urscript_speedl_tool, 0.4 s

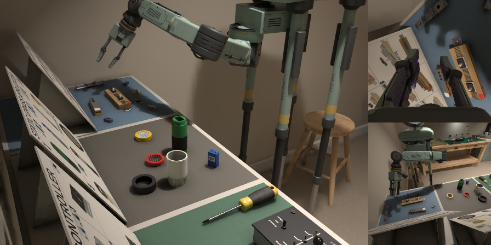R -302 417 1351, -58 82 -4, 82 58 -2, 38. Camera 1404, 0 45 89, 100 0 0

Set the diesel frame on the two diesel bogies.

speedl(in_tool([0.034, -0.032, 0.009, 0.06, 0.02, 0.66]), a=5)
rq_move(175)
